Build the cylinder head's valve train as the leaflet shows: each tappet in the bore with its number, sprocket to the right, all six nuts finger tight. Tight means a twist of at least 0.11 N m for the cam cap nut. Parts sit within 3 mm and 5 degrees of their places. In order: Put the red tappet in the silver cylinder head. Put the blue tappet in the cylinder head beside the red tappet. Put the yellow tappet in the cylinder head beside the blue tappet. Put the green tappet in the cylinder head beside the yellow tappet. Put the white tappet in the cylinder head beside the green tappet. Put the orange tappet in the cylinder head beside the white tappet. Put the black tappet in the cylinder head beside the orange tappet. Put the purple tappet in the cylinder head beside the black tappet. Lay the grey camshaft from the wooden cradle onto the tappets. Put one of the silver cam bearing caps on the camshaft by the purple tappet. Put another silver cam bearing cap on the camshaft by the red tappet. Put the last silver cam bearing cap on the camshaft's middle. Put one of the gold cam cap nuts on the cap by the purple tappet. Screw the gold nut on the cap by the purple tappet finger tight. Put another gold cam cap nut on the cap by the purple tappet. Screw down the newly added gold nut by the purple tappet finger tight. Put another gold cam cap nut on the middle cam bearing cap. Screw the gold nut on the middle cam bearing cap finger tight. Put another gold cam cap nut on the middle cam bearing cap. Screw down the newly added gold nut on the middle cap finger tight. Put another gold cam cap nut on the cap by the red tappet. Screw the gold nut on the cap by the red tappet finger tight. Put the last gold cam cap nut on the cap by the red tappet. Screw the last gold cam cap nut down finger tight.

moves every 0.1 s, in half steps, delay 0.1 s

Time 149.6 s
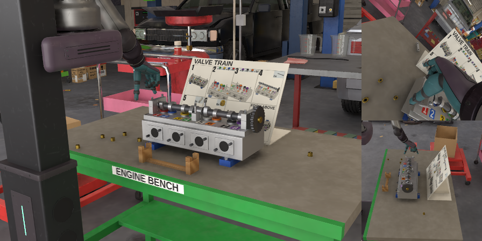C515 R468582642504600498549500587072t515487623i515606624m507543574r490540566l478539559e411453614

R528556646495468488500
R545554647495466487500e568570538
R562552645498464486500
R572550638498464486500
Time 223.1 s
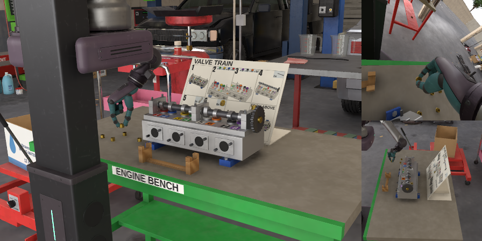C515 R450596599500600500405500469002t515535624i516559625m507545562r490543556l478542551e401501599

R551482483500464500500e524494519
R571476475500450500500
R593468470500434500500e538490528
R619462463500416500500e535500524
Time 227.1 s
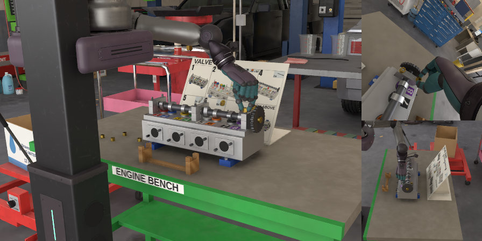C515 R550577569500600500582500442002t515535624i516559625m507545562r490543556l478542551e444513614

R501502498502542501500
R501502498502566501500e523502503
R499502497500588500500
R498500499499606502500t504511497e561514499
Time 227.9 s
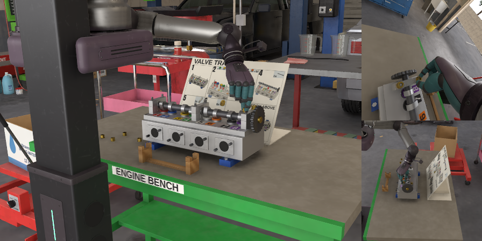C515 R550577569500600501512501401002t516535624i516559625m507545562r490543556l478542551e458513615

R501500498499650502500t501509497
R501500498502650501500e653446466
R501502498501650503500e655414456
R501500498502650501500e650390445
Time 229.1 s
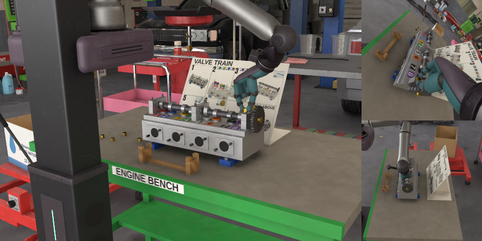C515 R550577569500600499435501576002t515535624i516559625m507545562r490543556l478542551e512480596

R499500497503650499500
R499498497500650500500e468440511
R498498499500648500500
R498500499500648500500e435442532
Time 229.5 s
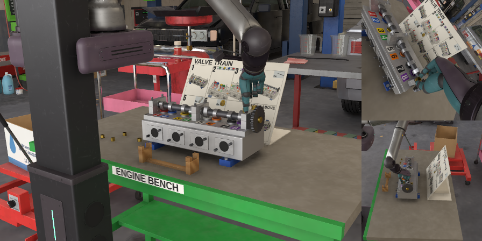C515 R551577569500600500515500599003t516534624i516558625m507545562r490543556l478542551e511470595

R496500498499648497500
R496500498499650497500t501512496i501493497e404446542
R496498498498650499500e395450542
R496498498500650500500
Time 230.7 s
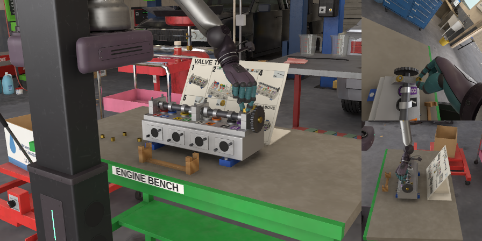C515 R550577569501600501541500409003t515534624i516558625m507545562r490543556l478542551e478461610

R502498501499642502500
R503498499499634502500i502490497
R503498499499612502500
R503498499501588503500
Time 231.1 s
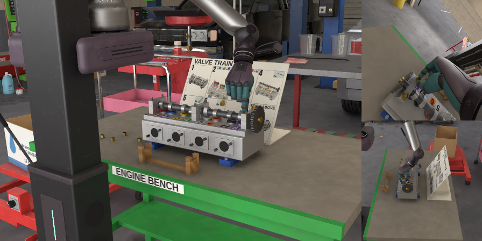C515 R550577569501600500460500408002t515535624i516559625m507545562r490543556l478542551e492468607

R504498497501554503500
hold
hold
hold
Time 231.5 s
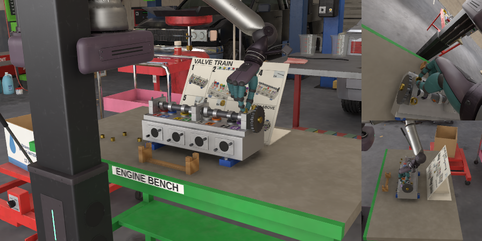C515 R550577569500600500428500431002t515535624i516559625m507545562r490543556l478542551e501471603

hold
R501498498500496500500t502506499i500495499
R501498498500490500500t500499500i500499500
R501498498500474500500t500498500i500502500
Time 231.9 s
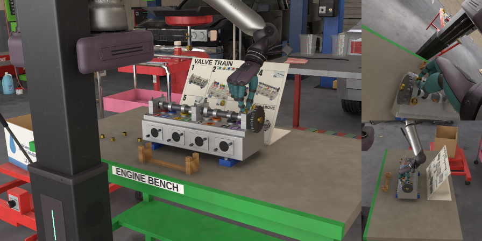C515 R550577569500600500428500431003t515535624i516560626m507545562r490543556l478542551e501471602

R501496498501454498500t500496500i500504500
R499494497501422498500t501494500i500506500m500500502r500499502l500499501
R498494499500392500500i499505499m500497504r500496503l501497503
R496494498500370500500m500499506r500499505l501498505
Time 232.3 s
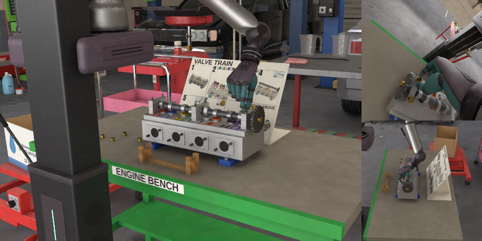C515 R551577569500600500451500413010t515530624i516565626m507545563r490543557l478541551e496469605

R498496499498358499500t500499500i499501500m500500506r500499504l500499503
R498498499498352499500m500500505r500501505l500500502
R498498499498350499500m500500502r500499505l500500502
R498498499498348499500m500500502
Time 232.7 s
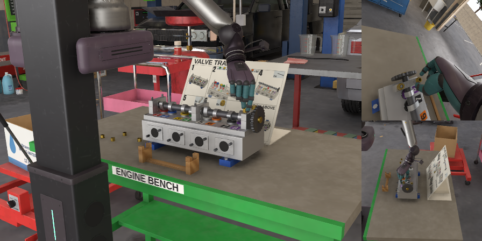C515 R551577569500600500528500404012t515528624i515567626m507543570r490541562l478539556e481463610

R498498499500348500500m500500502r500500502
R498498499500348500500m500499503r500500501l501500502
R498500499501350498500m499500502r500500501e569476465
R497500501503350499500m499500502e587500465
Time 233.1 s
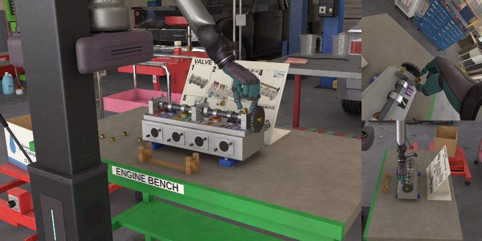C515 R551576569499600499591500459011t515528624i515565625m507543572r490540565l479539558e480454607

R497502501503350499500l500500501
R496502500504350502500i500502500l500500501
R495500497504350502500e606544457
R496500496504350502500
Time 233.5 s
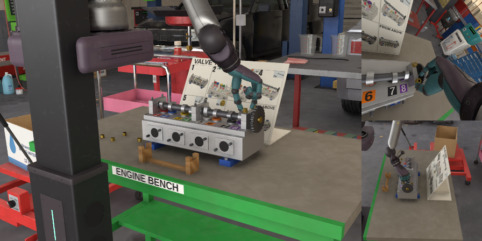C515 R551576570501600499591500542012t515528624i515566625m506543574r490540566l479539559e494456601

R495500493501350503500
R496500494501350503500e570562468
R496500494501350503500
R496500494501350503500
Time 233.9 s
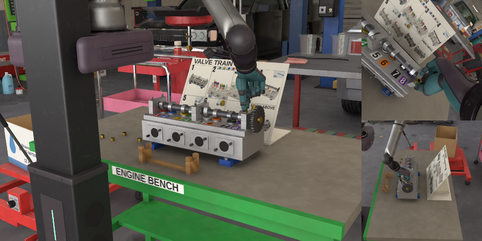C515 R551576570501600499528500596012t515528624i515567625m506543574r490540566l479539559e508464595

R499500493501352503500e527564495
R499500493499352502500
R500500496499350502500
R499500497500350500500
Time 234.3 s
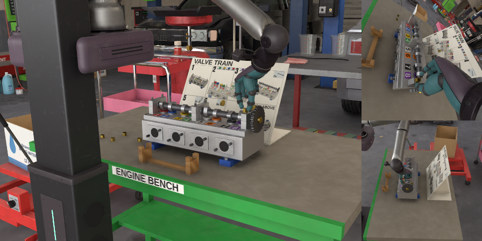C515 R550576569500600500446500584012t515528624i515567625m506543574r490540566l479539559e513474594

R501500498500350500500
R501500498499352502500e455546542
R501500498499352502500
R500500500499350502500
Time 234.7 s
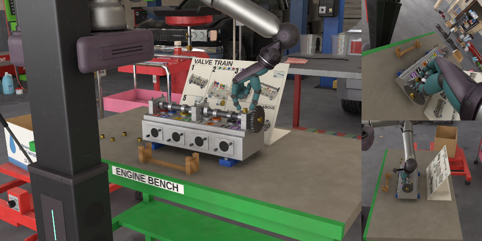C515 R550576569500600500401500514011t515529624i515567625m506543574r490540566l479539559e509481598

R500502500500350500500t500498500
R500504500498350499500t500499500
R499504497498350499500
R500502500498350499500
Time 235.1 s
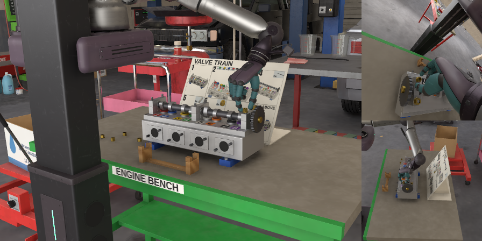C515 R550577569500600501424500435013t515527624i515567625m506543574r490540566l479539559e496486608

R500500500498350499500e366498545
R500498500499354497500
R499498497499360497500
R499498497499378497500
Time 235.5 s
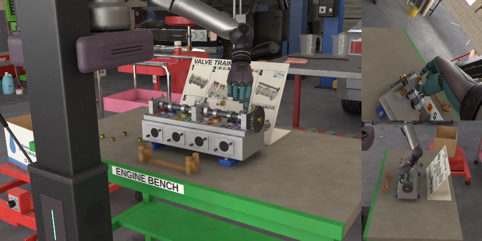C515 R550577569499600500498500400013t515527624i515567625m506543574r490540566l479539559e475485616

R499498497499400497500
R501498498499436497500
hold
hold
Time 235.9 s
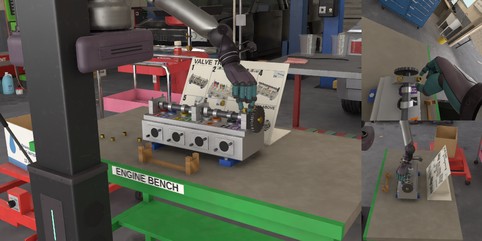C515 R550577569499600500550500413013t515527624i515567625m506543574r490540566l479539559e465478617

hold
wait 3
R500500496
R498500495
hold
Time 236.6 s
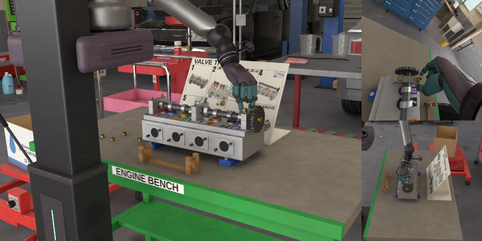C515 R550577569500600499551499414013t515527624i515567625m506543574r490540566l479539559e464477617

hold
hold
R501500498500502500500t500504500i500496500
R501500498500504500500
R501500498500508500500i500496500
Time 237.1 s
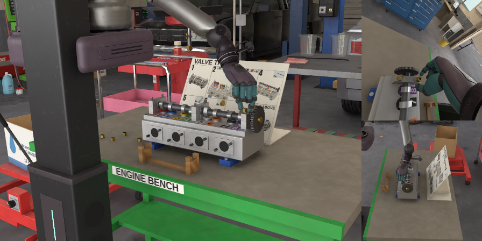C515 R550577569500600500551499414012t515528624i515566625m506543574r490540566l479539559e464477617

R499500497502512501500t500503500i500495500
R499498497502520501500t500503500
R502498496500528500500t500503500i500495500
R502498496500544500500t500503501i500500499
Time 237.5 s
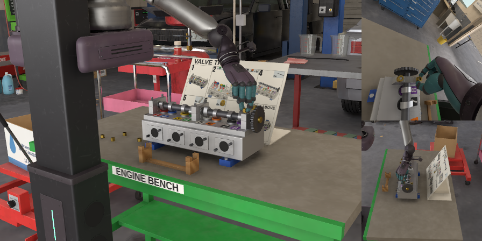C515 R550577569500600500546500411005t515532624i516561626m506543574r490540566l479539559e464478617

R501500498500560500500t500503500i500500499
R501500498500586500500t500503499i500495499
R501500498500610500500t501507497i502489498m500500498r500500498l500500498
R502500496500630500500t502512495i503484495m500500497r500500497
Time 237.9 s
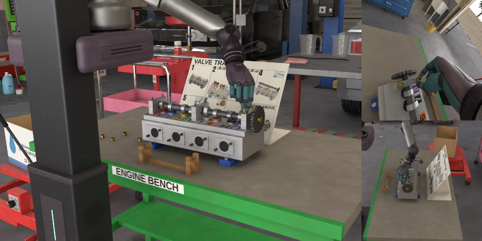C515 R550577569500600500516500401003t515534625i516561625m506543574r490540566l479539559e468483617

R499500497502640501500l501500497
R501500498502646501500t502514496i502485495m500500497r500500497l501501497
R501500498502648501500t503514496m500500497r500500497
R501500498502650501500i501486495m500500497l500500498
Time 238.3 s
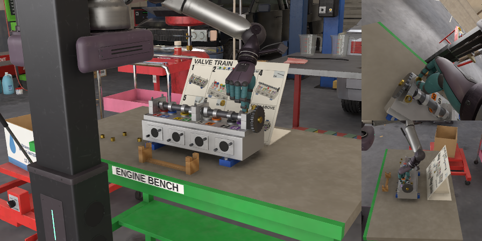C515 R550577569501600499443500418001t514534624i517558625m506543571r490540563l479539556e486487612

R501500498502650501500m500500497r500500497l500500498
R501500498504650502500e596482436
R501500498504650502500m500500497r500501497l500501498
R501500498503650499500
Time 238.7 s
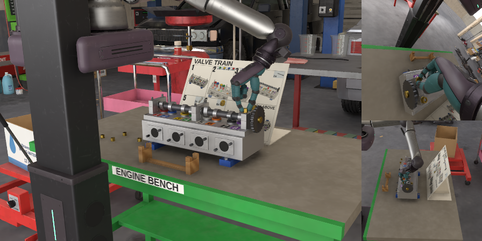C515 R550577569500600499401500488002t515534624i516558625m506544567r490540560l479540554e504485603

R501500498503650499500m500500497r500501498l500501498
R501500498501650498500
R500500496503650499500i502487495m500501498r500501498l500501499e520452474
R500500496501650498500
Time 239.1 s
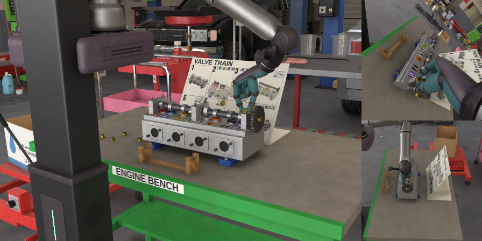C515 R550578569500600499425500567002t515534624i516558625m506544564r490541557l478541552e513479595

R500500496501650498500
R499500497500650500500t503514495m500501499r499502499e474440507
R499500497500650500500
R497500496500650500500
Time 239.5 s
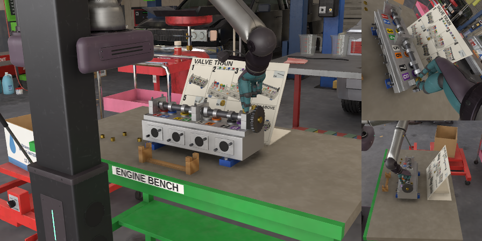C515 R551578569500600500501500600002t515534624i516558625m506545563r490542556l478542551e512470593

R497498496501648498500e433442532
R497498496498648499500
R497500496498648499500
R496500498498650499500e395458546
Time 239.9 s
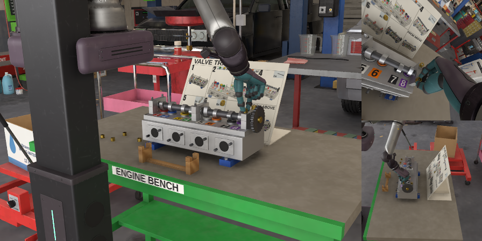C515 R551578569500600501576500565003t516533624i516557625m506546563r490543556l478542551e503460597

R496500498498650499500
R496498498498650499500
R496500498500650500500i502489496
R496500500500650500500e418536544
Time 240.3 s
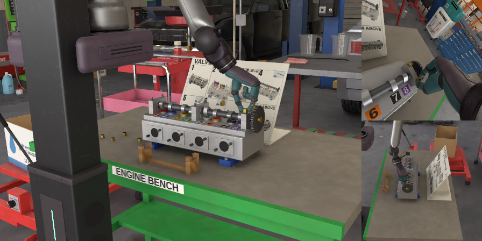C515 R551578568500600500599500486003t516533624i516557625m506546563r490543556l478542551e487454604

R497500501500648500500
R497500501499648502500
R499500502499648502500
R499500502499648502500
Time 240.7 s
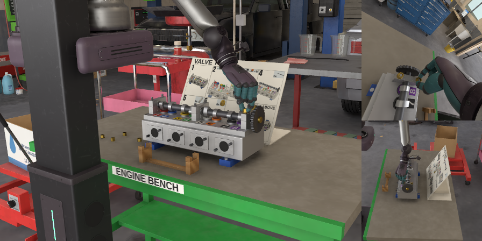C515 R550578568501600501554500416003t516533624i516557625m506546563r490543556l478542551e477461610

R501500503499648502500
R502500501498642504500
R502498501500634504500
R501498498501612503500
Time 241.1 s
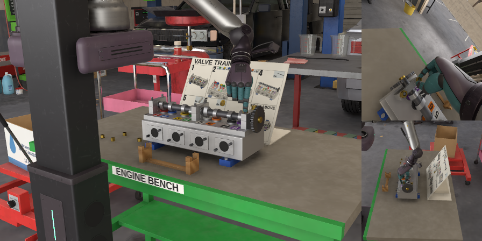C515 R550578569502600500473500404003t515534624i516558625m506546563r490543556l478542551e488470609

R501498498501586503500
R501500498501554503500
hold
hold
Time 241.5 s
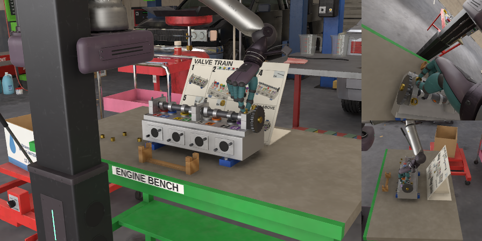C515 R550578569500600499426500432003t515534624i516558625m506546563r490543556l478542551e500472604

hold
hold
R501498498501496498500t502507498i501493498
R501498498501490498500t500499500i500499500
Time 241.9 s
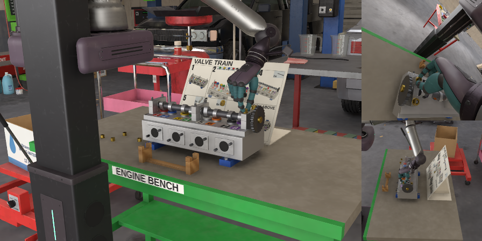C515 R550578569499600500424499435002t515534624i516558625m506546563r490543556l478542551e501473603

R501498498500474500500t500498500i500502500
R501496498500454500500t500496500i500504500
R501496498500420500500t500494500i499507499m500500502r500499502l500499501
R499494497500390500500t500496500i499507499m500498507r501496504l500500503
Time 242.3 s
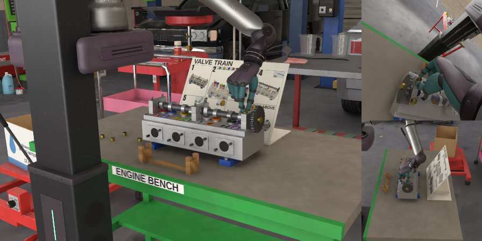C515 R550578569500600500436500423007t515531624i516562626m506546563r490543556l478542551e499472604

R496494498500364500500i499504500m500499505r500499505l500499503
R496496498500352500500m500499507r500499503l501498506
R496496498498346499500m500501504r500501505
R499498497499344497500t500499501l500500503
